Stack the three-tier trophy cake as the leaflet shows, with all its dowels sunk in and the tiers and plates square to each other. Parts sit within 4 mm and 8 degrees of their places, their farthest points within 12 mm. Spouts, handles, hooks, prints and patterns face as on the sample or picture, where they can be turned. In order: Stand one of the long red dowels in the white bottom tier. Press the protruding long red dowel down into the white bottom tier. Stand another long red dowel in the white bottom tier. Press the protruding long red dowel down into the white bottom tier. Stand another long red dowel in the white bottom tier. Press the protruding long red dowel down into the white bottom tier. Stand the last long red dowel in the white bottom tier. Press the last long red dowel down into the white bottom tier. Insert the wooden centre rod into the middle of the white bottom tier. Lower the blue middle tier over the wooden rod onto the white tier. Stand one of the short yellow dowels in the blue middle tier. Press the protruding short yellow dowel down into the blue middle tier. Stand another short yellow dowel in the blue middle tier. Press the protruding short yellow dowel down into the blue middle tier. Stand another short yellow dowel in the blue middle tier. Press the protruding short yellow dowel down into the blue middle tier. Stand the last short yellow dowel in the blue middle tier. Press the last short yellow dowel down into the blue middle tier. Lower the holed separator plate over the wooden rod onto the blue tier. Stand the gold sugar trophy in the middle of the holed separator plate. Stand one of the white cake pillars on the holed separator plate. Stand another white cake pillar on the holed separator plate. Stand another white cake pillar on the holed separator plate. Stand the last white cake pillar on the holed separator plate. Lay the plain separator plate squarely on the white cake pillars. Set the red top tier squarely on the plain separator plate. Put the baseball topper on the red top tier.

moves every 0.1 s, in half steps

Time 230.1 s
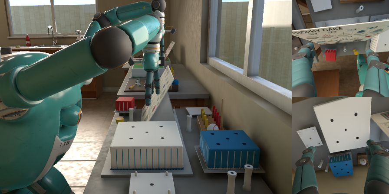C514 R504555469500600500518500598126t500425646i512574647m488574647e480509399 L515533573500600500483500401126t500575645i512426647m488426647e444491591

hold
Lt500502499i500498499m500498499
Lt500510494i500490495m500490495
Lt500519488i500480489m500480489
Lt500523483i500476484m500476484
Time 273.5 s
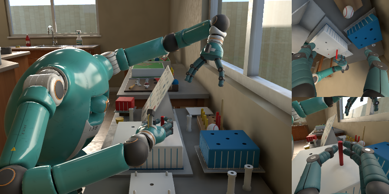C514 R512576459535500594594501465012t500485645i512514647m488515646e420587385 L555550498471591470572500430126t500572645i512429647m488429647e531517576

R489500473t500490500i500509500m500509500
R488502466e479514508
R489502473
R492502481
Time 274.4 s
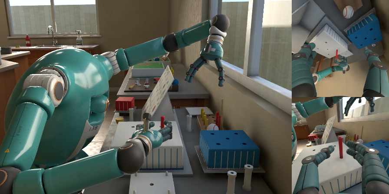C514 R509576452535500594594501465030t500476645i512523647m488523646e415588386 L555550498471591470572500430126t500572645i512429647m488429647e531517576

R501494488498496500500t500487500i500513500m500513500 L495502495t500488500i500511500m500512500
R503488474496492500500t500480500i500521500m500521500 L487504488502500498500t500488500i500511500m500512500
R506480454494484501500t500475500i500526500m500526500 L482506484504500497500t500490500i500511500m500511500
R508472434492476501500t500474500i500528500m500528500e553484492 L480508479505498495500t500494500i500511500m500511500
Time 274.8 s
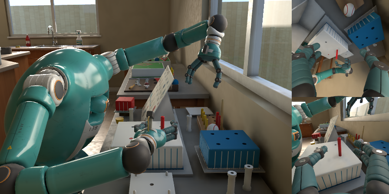C514 R510573444526503596597500474075t500453646i512546647m488545647e419586384 L552551495473592471572500430099t500559646i512442647m488443647e531517575

R509466423490472501500t500471500i500524500m500528500e567476492 L473512475507498495500t500495500i500511500m500512500
R510464419488470503500t500481500i500521499m500518500e574458489 L465514470509498493500t500495500i500511500m500511500
R507464426488474503500t500489500m500513499 L462514465509498491500t500494500i500511500m500511500
R505472440492478501500t500493499 L460516463509498491500t500493500i500511500m500512500
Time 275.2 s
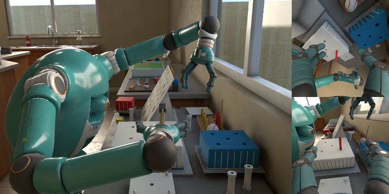C514 R511566428506511599600500494122t500430646i512570647m488569647e434578382 L544554489479595477573500431079t500552646i512456647m488456647e531515572

R503482458494484501500 L458516461509498493500t500492500i500511500m500512500
R503488474496490500500t500498499m500501500 L456516460509498493500t500491500i500512500m500512500
R501494488498496500500i500501500 L456516460509498491500t500491500i500512500m500512500e493480461
Rt500501500 L456516460511498491500t500491500i500513500m500512500
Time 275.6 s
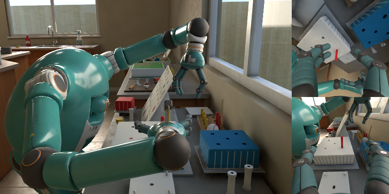C514 R511564423500513599600500500126t500427645i512571646m488571647e441574382 L535557480485598484574500432055t500542646i512469647m488470647e530513564

L456516460511498491500t500489500i500506500m500505500
R500500500 L457516458509498491500t500488500i500506500m500505500
L456516460509498491500t500488500
L456516460509498491500t500497499i500504499m500504499
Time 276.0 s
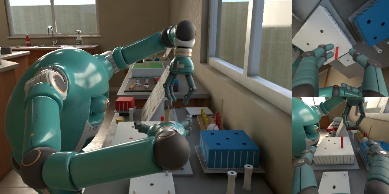C514 R511564423500513599600500500126t500427645i512572646m488571647e441574382 L525561472492599491575500434036t500529646i512476647m488476647e527510554

L458516463509498493500t500488497i500511497m500511497
L462514465509498493500t500497499i500502499m500502499
L467512470509498493500t500488497i500507498m500507498
L471512472507498493500t500501501i500495501m500495501
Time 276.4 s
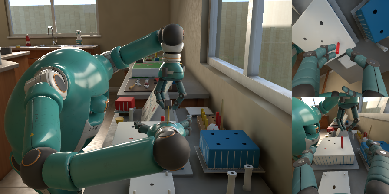C514 R511564423500513599600500500126t500427645i512572646m488571647e441574382 L518564464498600498576500435021t500521643i512482645m488482645e524508543

L476510479505498495500
L482508484t500504502m500494502
L486504486502500498500m500497501
L489504489502500498500
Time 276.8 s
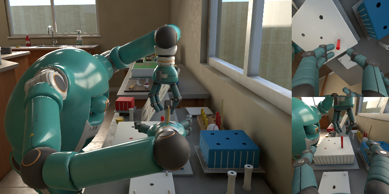C514 R511564423500513599600500500126t500427645i512572646m488571647e441574382 L514566461500600500576500435030t500524645i512477646m488477647e521508537

L493502495502500498500
L498500500
hold
hold
L500512500t500496500i500503500m500504500
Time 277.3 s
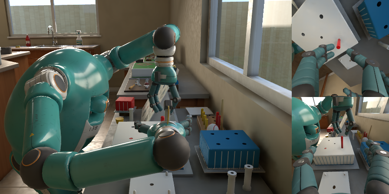C514 R511564423500513599600500500126t500427645i512572646m488571647e441574382 L513566461501600501576500435030t500524645i512477646m488477647e521508535

L498522502t500495500i500504500m500505500
L498530502
L500532500t500495500i500504500m500505500
L500528500t500495500i500504500m500505500
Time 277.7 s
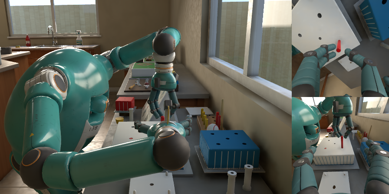C514 R511564423500513599600500500126t500427645i512572646m488571647e441574382 L513572461501600501576500435020t500519645i512481646m488482647e522510535

L500520500i500504500m500505500
L500512500t500495500i500504500m500505500
Lt500495500i500504500m500505500
Li500504500m500505500
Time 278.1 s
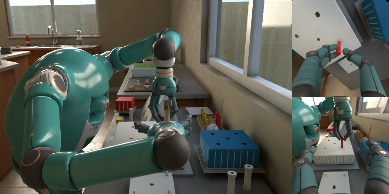C514 R511564423500513599600500500126t500427645i512572646m488571647e441574382 L513575461501600501576500435009t500513645i512486646m488488647e522512535

Lt500495500i500504500m500505500
Lt500495500i500504500m500505500
Lt500500501i500504500m500505500
Lt500498499i500501499m500502499
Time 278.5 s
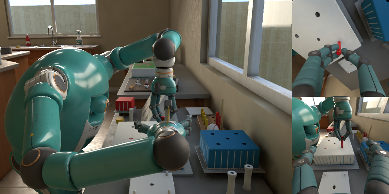C514 R511564423500513599600500500126t500427645i512572646m488571647e441574382 L513575461501600501576500435003t500511646i512489647m488492647e522512535

Lt500495497i500504498m500503498
Lt500491495i500505497m500505497
Li500506498
L500498500500500498500t500492497i500507498m500505498
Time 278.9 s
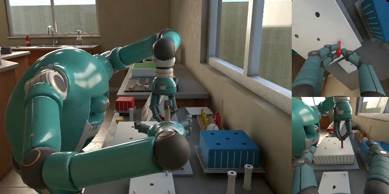C514 R511564423500513599600500500126t500427645i512572646m488571647e441574382 L513575461501600501576500435000t500508645i512489646m488493646e522512535

L498498498502500498500
L498498498502500498500i500507497
Li500508497
Lt500494497i500507497m500502499
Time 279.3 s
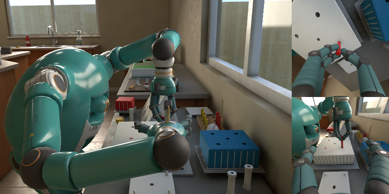C514 R511564423500513599600500500126t500427645i512572646m488571647e441574382 L513575461502600502576500435000t500508645i512489646m488495646e522511534

Lt500495498i500506498m500501500
L500500500
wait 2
L500502500
L500510500
L500522500
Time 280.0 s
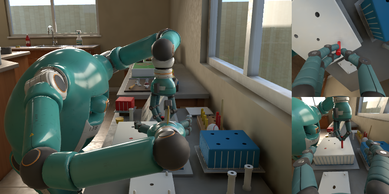C514 R511564423500513599600500500126t500427645i512572646m488571647e441574382 L513576461502600502576500435000t500508645i512489646m488494646e522512534

L500530500t500494497i500507497
L500532500m500502499
L500526500t500493497i500508497m500503499
hold
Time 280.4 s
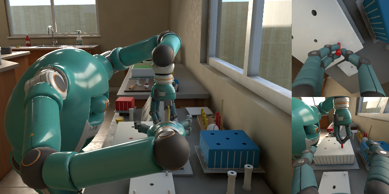C514 R511564423500513599600500500126t500427645i512572646m488571647e441574382 L513580460502600502576500435000t500508645i512489646m488495646e523514534

hold
Lm500502499
hold
L500508502t500497499i500504499m500501500
L500510500t500501500i500501500m500500501
L500512500t500502500i500498500m500498500
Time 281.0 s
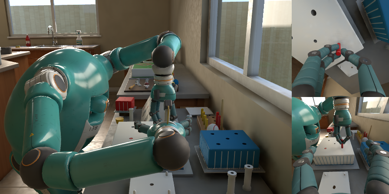C514 R511564423500513599600500500126t500427645i512572646m488571647e441574382 L513581460502600502576500435000t500509645i512489646m488495646e523514534

L500512500t500503500i500497500m500497500
L500502500t500503500i500496500m500495500
L500482500t500508500i500491500m500487501
L498462502t500513500i500485500m500480500
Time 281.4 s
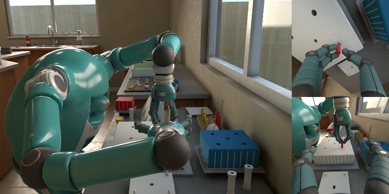C514 R511564423500513599600500500126t500427645i512572646m488571647e441574382 L513579460502600502576500435012t500515645i512483646m488488646e523514534

L495448505502500502500m500482500
L486454512505500509500i500495500m500491500
L476474519508500517500i500502501m500499501
L477496519508500517500
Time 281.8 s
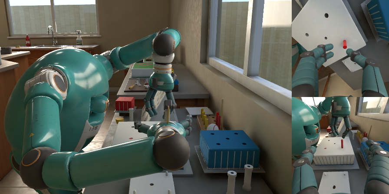C514 R511564423500513599600500500126t500427645i512572646m488571647e441574382 L509571464494600506576509436031t500524645i512475647m488475646e522511535

L486510512505500509500
L493518507i500501500
L498520504
L500520502
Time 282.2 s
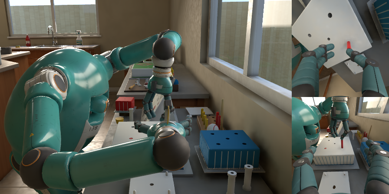C514 R511564423500513599600500500126t500427645i512572646m488571647e441574382 L507574465492599507576511436029t500523644i512477647m488477647e523513536

L500524500t500501501e502506500
L500534500e502510496
L500538500t500503502e504516497
L500542500502500502500e505520495
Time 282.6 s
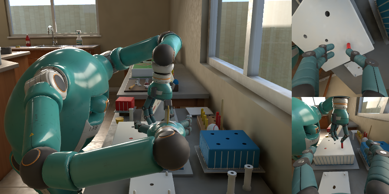C514 R511564423500513599600500500126t500427645i512572646m488571647e441574382 L507580465492599507576511436029t500523645i512477647m488477647e524515536

L500544500
L500540500
L500536502t500503502
L500530502t500504502
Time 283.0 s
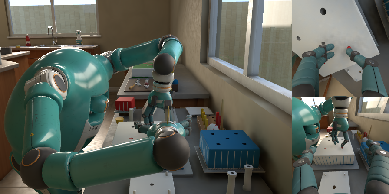C514 R511564423500513599600500500126t500427645i512572646m488571647e441574382 L507587465491599507576511436029t500523646i512477647m488477647e524518535

L500526500t500504501
L500520500
hold
Lt500505501
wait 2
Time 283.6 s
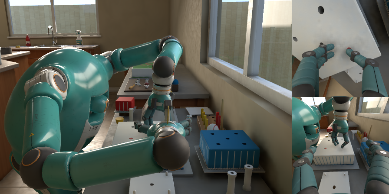C514 R511564423500514599600500500126t500427645i512572646m488571647e441574382 L507589465492599507576511436029t500523645i512477647m488477647e525519535

L500498502t500505502
L502480502t500506502
L504456502
L509440509t500498500
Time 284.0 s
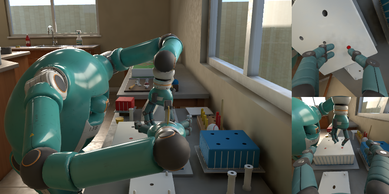C514 R511564423500513599600500500126t500427645i512572646m488571647e441574382 L508582466491599507576512436034t500528647i512477647m488477647e524517536

L531446530500498498500t500496499
L554460551498494498500
L568478567498492498500
L576492574498492498500
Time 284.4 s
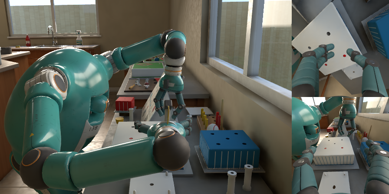C514 R511564423500513599600500500126t500427645i512572646m488571647e441574382 L520575477492600506579510439031t500525646i512477647m488477647e527513547

L576500574498492498500
L576502572498492498500
L578502572498492496500
L578500574498494496500e504502567
